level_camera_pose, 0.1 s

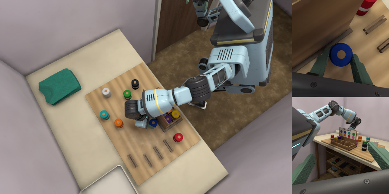R 316 808 873, -26 -2 -96, -92 -28 26, 110. L 49 966 190, 49 86 -13, -25 0 -97, 44. Base. Camera 1051, 1 94 33, 100 -1 0
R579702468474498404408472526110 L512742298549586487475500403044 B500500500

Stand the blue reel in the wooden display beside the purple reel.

L511733297549586486473500404034
